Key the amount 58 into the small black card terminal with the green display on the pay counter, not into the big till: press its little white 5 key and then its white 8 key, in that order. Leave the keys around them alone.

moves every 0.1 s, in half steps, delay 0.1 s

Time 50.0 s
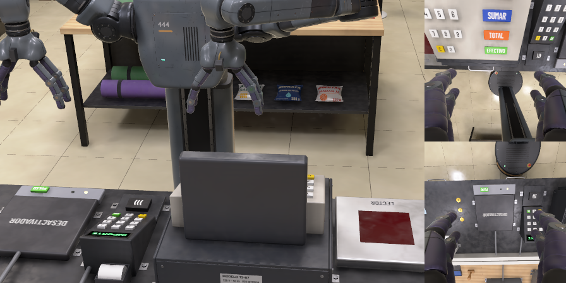C528 R374668647500600500599500484151t522413676i522587676m478587676r478413676e348595750 L499676643500600500401500515151t522588676i522412676m478412676r478588676e590627694

hold
Lt500491504i500505502m500505502r500495502
Lt500456512i500517507m500517507r500483507
Lt500418508i500554512m500554512r500446512
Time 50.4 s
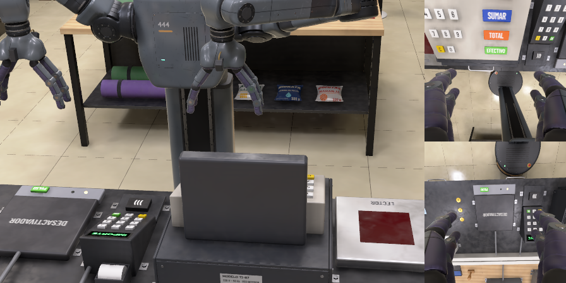C528 R374668647500600500599500484151t522413676i522587676m478587676r478413676e348595750 L499676643500600500401500515149t522582678i522415677m478415677r478586677e590627694

Lt500393488i500566509m500566509r500434509
Lt500409472i500562503m500562503r500438503
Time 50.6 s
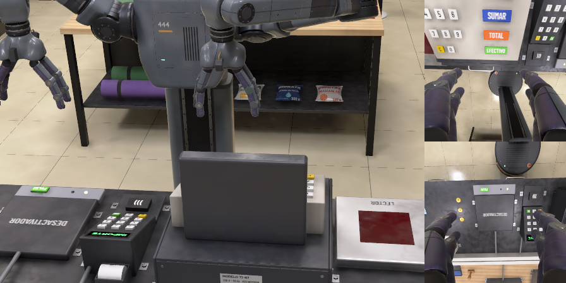C528 R374668647500600500599500484151t522413676i522587676m478587676r478413676e348595750 L499676643500600500401500515066t522527688i522442686m478442686r478558686e590627694

Lt500447475i500535499m500535499r500465499
Li500511499m500509499r500492500
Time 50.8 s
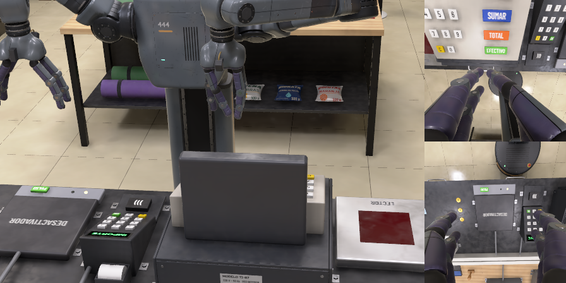C528 R374668647500600500599500484151t522413676i522587676m478587676r478413676e348595750 L499676643500600500401500515000t522478676i522467689m478481688r478519688e590627694

Lt498479485i500517497m500499499r500500499
Lt495495495i500530487m500504490r500496490
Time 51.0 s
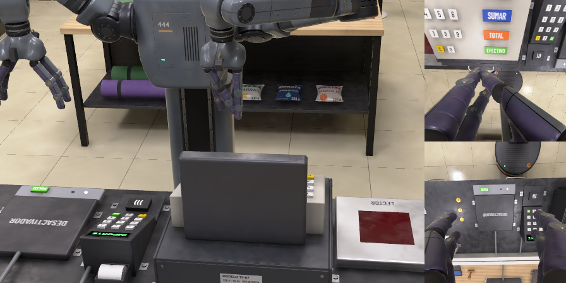C528 R374668647500600500599500484151t522413676i522587676m478587676r478413676e348595750 L499676643500600500401500515000t522475674i522463689m478487687r478515688e590627694

Lt486513501i500533467m500507470r500492469
Lt482523501i500523449m500501450r500499450
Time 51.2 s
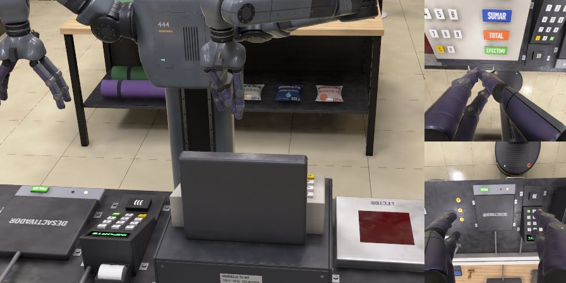C528 R374668647500600500599500484151t522413676i522587676m478587676r478413676e348595750 L499676643500600500401500515000t520477674i522467686m478491682r478509682e590627694

Lt485523502i500516450m500496457r500505457
Lt494511500i500504465m500494471r500506471
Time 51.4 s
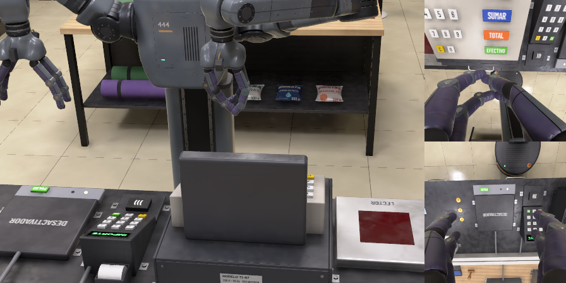C528 R374668647500600500599500484151t522413676i522587676m478587676r478413676e348595750 L499676643500600500401500515000t506491675i522488654m478492650r478508650e590627694

Lt496507500i500495488m500497492r500502491
Li500498496m500497496r500503496
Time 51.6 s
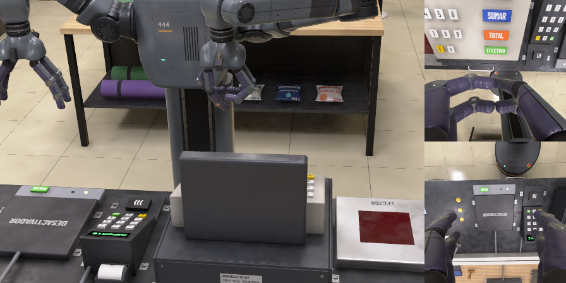C528 R374668647500600500599500484151t522413676i522587676m478587676r478413676e348595750 L499676643500600500401500515000t503498675i522486634m478488633r478512633e590627694

Lt498503500i500499498m500499497r500501497
L484502496497500501500t499500500i500500499
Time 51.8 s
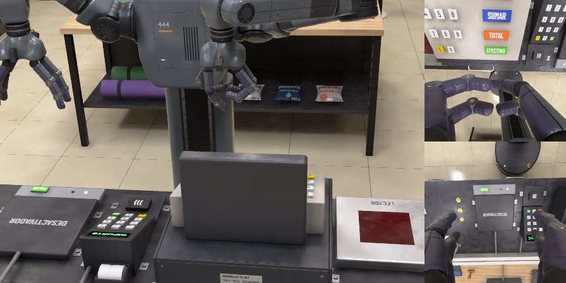C528 R374668647500600500599500484151t522413676i522587676m478587676r478413676e348595750 L499676643500600500401500515000t501502675i522485632m478487632r478513632e590627694

L461508489493500501500t500498500
L439514481491500501500i500501499
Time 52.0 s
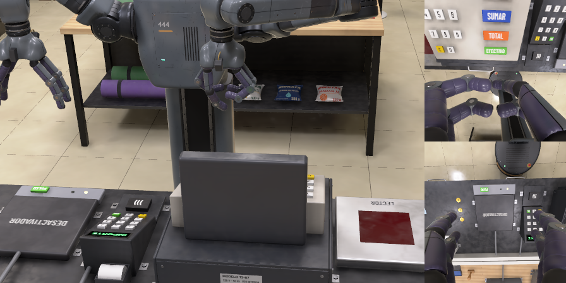C528 R374667647500600500599500484151t522413676i522587676m478587676r478413676e348595750 L497676642499600499401500515000t500502675i522485631m478487630r478513630e588626692

L417518475488500502500
L407522473486500503500t500500501e441476459
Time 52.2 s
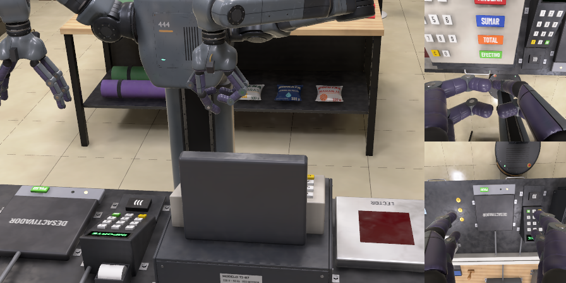C528 R374667647500600500599500484151t522413676i522587676m478587676r478413676e348595750 L489678640499600495401500515000t500500675i522485631m478487630r478513630e582624687

L407524473484500502500i500501499e440476462
L410526472483500504500e438484462
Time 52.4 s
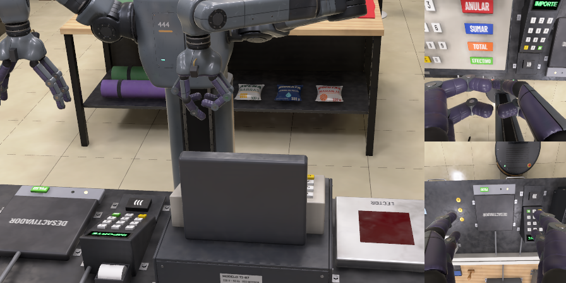C528 R374668647500600500599500484151t522413676i522587676m478587676r478413676e348595750 L479681636499599490401501515000t500500676i522486630m478487630r478513630e575621683

L412528472483500504500e437486463
L413532471483500504500e434488466
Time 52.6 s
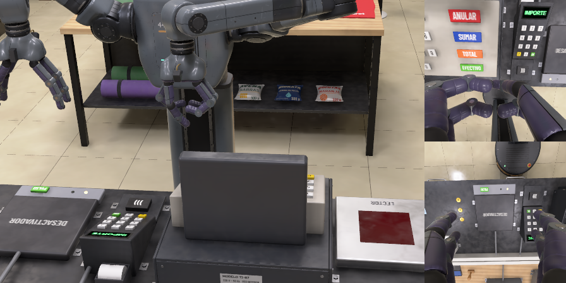C528 R374668647500600500599500484151t522413676i522587676m478587676r478413676e348595750 L469684633498599484401501515000t500500676i522486630m478487630r478513630e568620678

L413536469483500504500e433494468
L416540468483500504500e432500470
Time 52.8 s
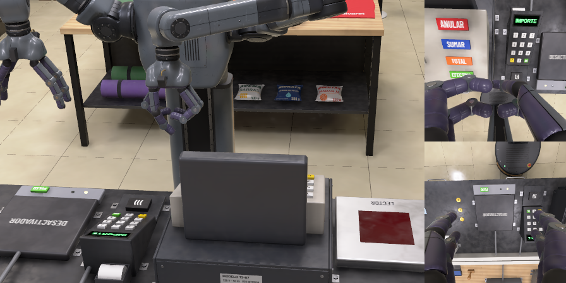C528 R374668647500600500599500484151t522413676i522587676m478587676r478413676e348595750 L459687630498598479401501515000t500500676i522487630m478487630r478513630e560619674

L419544467483500504500e433502473
L424552464485502505500e433508475
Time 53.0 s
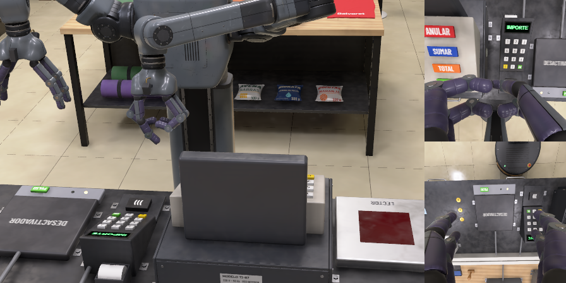C528 R374668647500600500599500484151t522413676i522587676m478587676r478413676e348595750 L450692626497596473401501515000t500500676i522487630m478487630r478513630e552619671

L428558464488502504500
L438566462490500503500
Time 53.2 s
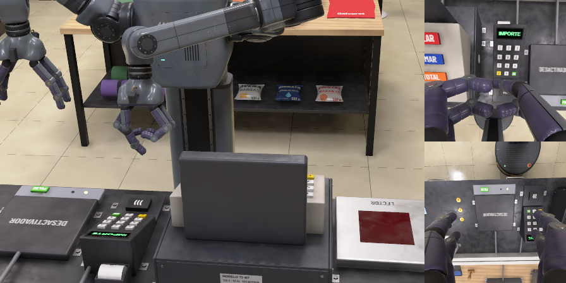C528 R374668647500600500599500484151t522413676i522587676m478587676r478413676e348595750 L442698622496595469401501516000t500500676i522487630m478487630r478513630e544621668

L449574462
L464572466
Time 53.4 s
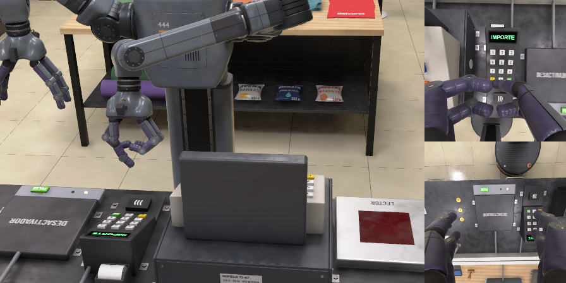C528 R374668647500600500599500484151t522413676i522587676m478587676r478413676e348595750 L435705617496594467401501515000t500500676i522487630m478487630r478513630e537624666

L481562473
L494540482498500504500
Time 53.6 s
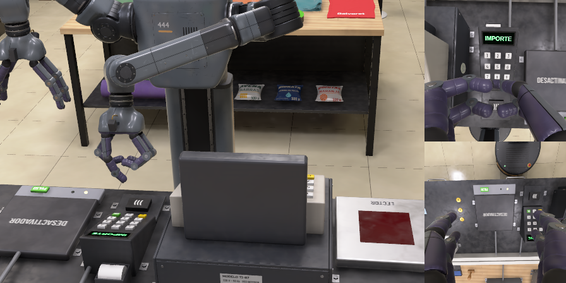C528 R373668647500600500599500484151t522413676i522587676m478587676r478413676e348595750 L431713614496594467401501515000t500500676i522487630m478487630r478513630e533628664

L500516494
L503502499
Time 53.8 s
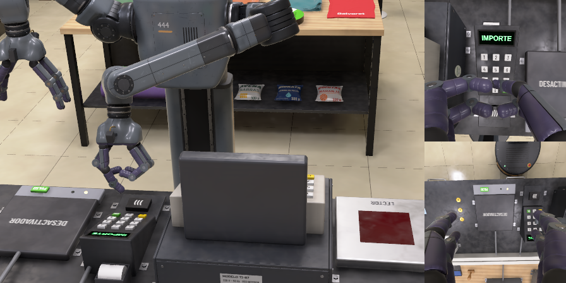C528 R374668647500600500599500484151t522413676i522587676m478587676r478413676e348595750 L431717612495594466401500515000t500500676i522487630m478487630r478513630e533629663

hold
hold
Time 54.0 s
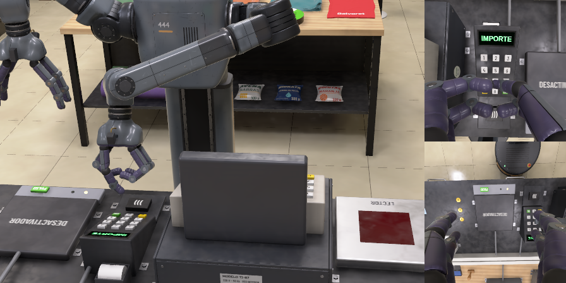C528 R374668647500600500599500484151t522413676i522587676m478587676r478413676e348595750 L431717612495594466401500515000t500500676i522487630m478487630r478513630e533629663

L499516493
L501540483
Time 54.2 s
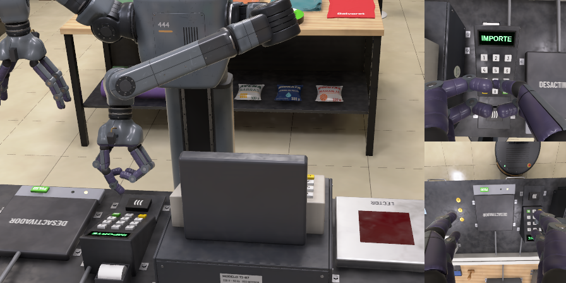C528 R374668647500600500599500484151t522413676i522587676m478587676r478413676e348595750 L431717612495594466401500515000t500500676i522487630m478487630r478513630e533630663

L501556477
L497558475
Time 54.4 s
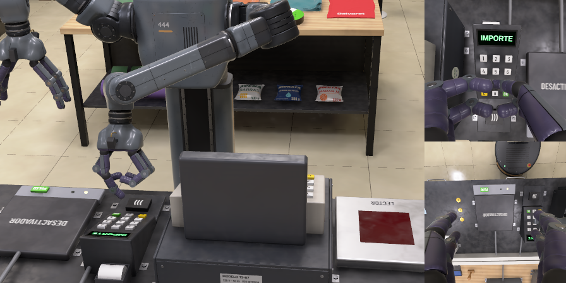C528 R374668647500600500599500484151t522413676i522587676m478587676r478413676e348595750 L431722610495594466401500515000t500500676i522487630m478487630r478513630e531633662

L497548481
L498534488
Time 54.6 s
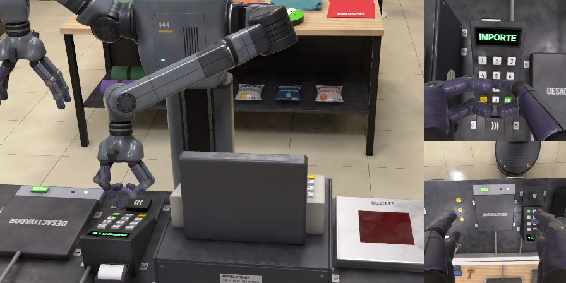C528 R374668647500600500599500484151t522413676i522587676m478587676r478413676e348595750 L430729607495594467401500515000t500500676i522487630m478487630r478513630e530636661

L499522493
L500520494e492504499
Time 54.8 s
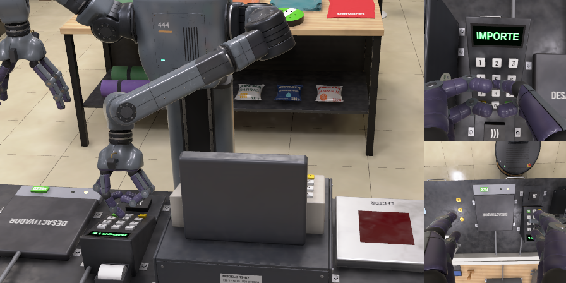C528 R374668647500600500599500484151t522413676i522587676m478587676r478413676e348595750 L430732606495594466401500515000t500500676i522487630m478487630r478513630e529638661

L501506498
R500500500 L502486505
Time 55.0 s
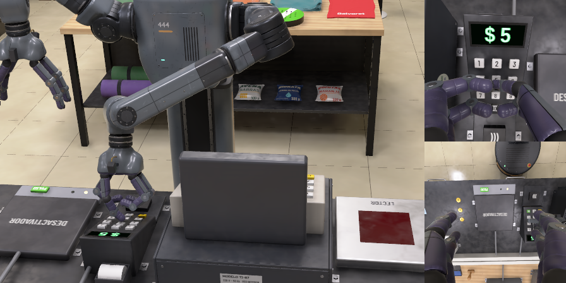C528 R374667647500600500599500484151t522413676i522587676m478587676r478413676e348595750 L430733606495594466401500515000t500499675i522487630m478487630r478513630e528637661

L505482519
L507486535
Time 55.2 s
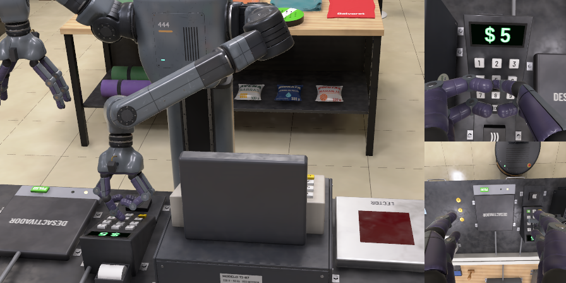C528 R374668647500600500599500484151t522413676i522587676m478587676r478413676e348595750 L430731607495594466401500515000t500500676i522487630m478487630r478513630e530636662

L508500544
L507514542
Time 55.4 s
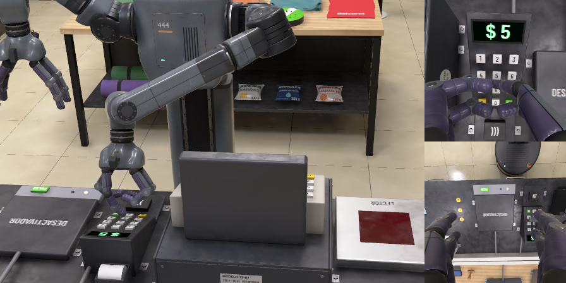C528 R374668647500600500599500484151t522413676i522587676m478587676r478413676e348595750 L431731611494594466401500515000t500500676i522487630m478487630r478513630e531634662

L505524526
L500524504
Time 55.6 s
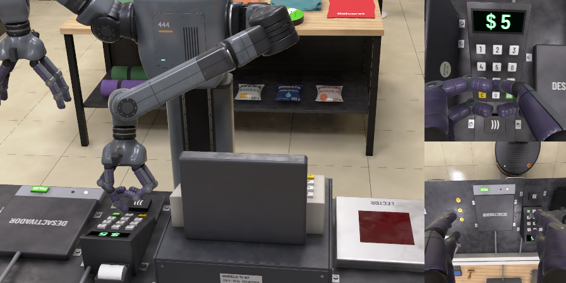C528 R374667647500600500599500484151t522413676i522587676m478587676r478413676e348595750 L432733615494594466401500515000t500500676i522487630m478487630r478513630e532635662

L499522493
L499520493
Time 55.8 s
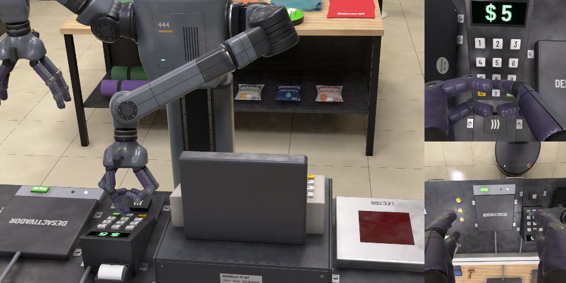C528 R374668647500600500599500484151t522413676i522587676m478587676r478413676e348595750 L432735615495594466401500515000t500500676i522487630m478487630r478513630e531636662

L500502500
L503482508
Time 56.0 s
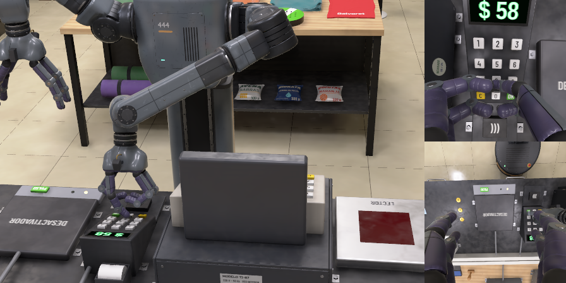C528 R374668647500600500599500484151t522413676i522587676m478587676r478413676e348595750 L431736615495594466401500515000t500499675i522487630m478487630r478513630e531636661

L504456517
L505430524
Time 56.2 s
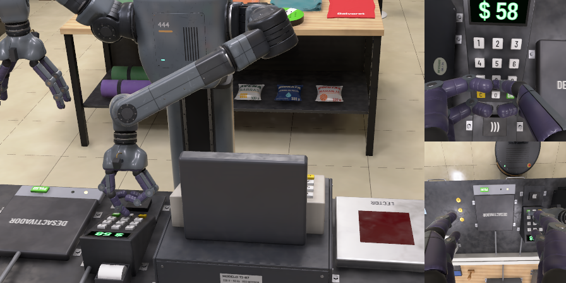C528 R374668647500600500599500484151t522413676i522587676m478587676r478413676e348595750 L432734616495594466401500515000t500500676i522487630m478487630r478513630e532634662

L505412530
L505402536e519452517
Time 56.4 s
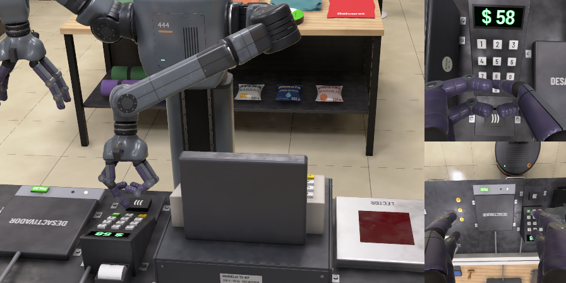C528 R374668647500600500599500484151t522413676i522587676m478587676r478413676e348595750 L432725618494594466401500515000t500500676i522487630m478487630r478513630e535630664

L506410533e517452518
L504426528
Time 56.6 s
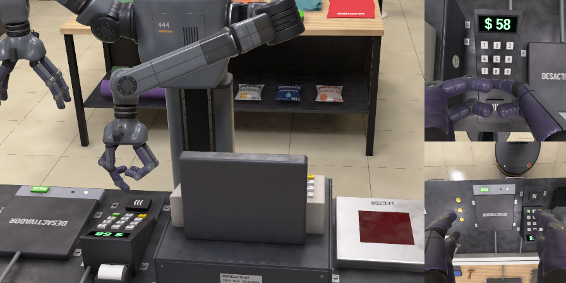C528 R374667647500600500599500484151t522413676i522587676m478587676r478413676e348595750 L433714623494594466401499515000t500500676i522487630m478487630r478513630e538624666

L502454516
L500480504
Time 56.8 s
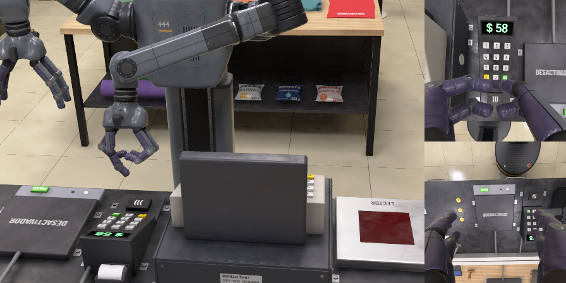C528 R374668647500600500599500484151t522413676i522587676m478587676r478413676e348595750 L433707625494594466401500515000t500500676i522487630m478487630r478513630e539622667

hold
hold
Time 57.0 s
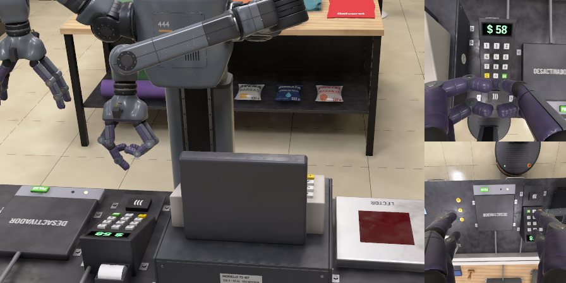C528 R374668647500600500599500484151t522413676i522587676m478587676r478413676e348595750 L433706625495594466401500515000t500500676i522487630m478487630r478513630e539621667

hold
Lt501506502i500499506m500498506r500502506
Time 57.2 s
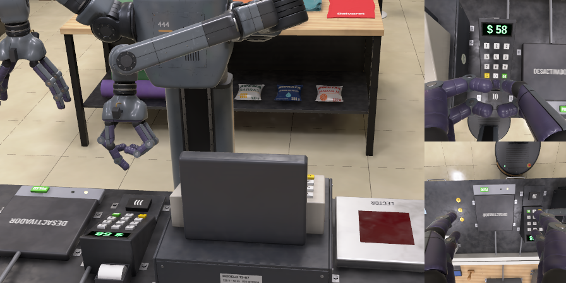C528 R374668647500600500599500484151t522413676i522587676m478587676r478413676e348595750 L433706625495594466401500515000t500500676i522487630m478487630r478513630e539621667

Lt506529508i500487528m500486528r500514528
Lt512556508i500458545m500457545r500543545
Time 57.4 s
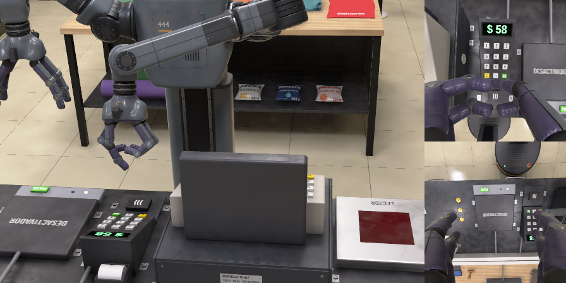C528 R374668647500600500599500484151t522413676i522587676m478587676r478413676e348595750 L433706625495594466401500515005t502509679i522484639m478484639r478516639e539622667

Lt517569500i500438538m500438538r500562538
Lt513553495i500441518m500441518r500559518
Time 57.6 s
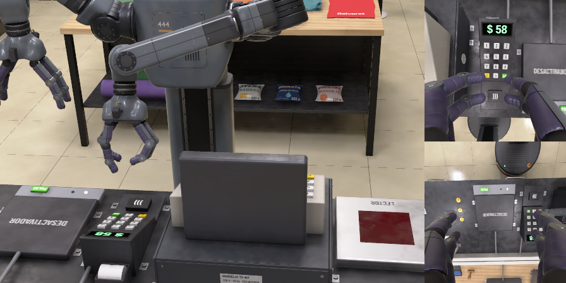C528 R374668647500600500599500484151t522413676i522587676m478587676r478413676e348595750 L433706625495594466401500515084t512553685i522450674m478449674r478551674e539622667

Lt507530493
Lt505516494i500484498m500484498r500516498
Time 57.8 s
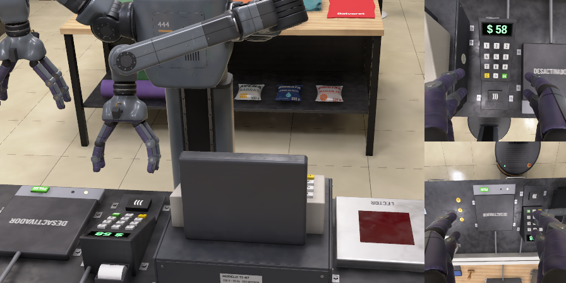C528 R374668647500600500599500484151t522413676i522587676m478587676r478413676e348595750 L433706625495594466401500515142t518579679i522418677m478418677r478582677e539622667

Lm500495499
Lt503505498
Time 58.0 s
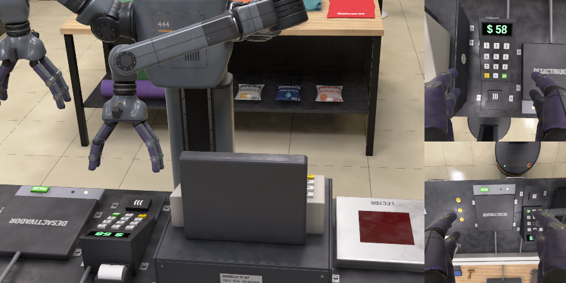C528 R374668647500600500599500484151t522413676i522587676m478587676r478413676e348595750 L433706625495594466401500515151t521586676i522413676m478413676r478587676e539622667

hold
hold
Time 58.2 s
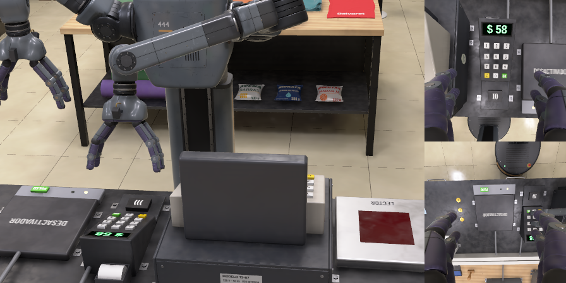C528 R374668647500600500599500484151t522413676i522587676m478587676r478413676e348595750 L433706625495594466401500515151t522588676i522413676m478413676r478587676e539622667

hold
hold
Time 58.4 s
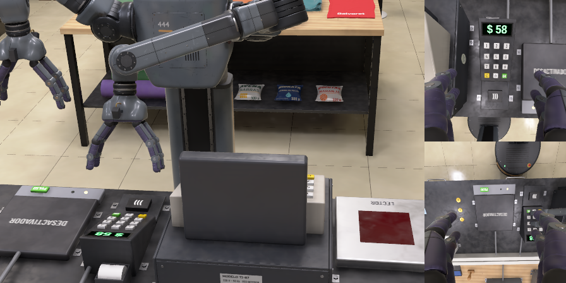C528 R374668647500600500599500484151t522413676i522587676m478587676r478413676e348595750 L433706625495594466401500515151t522588676i522413676m478413676r478587676e539622667

hold
hold
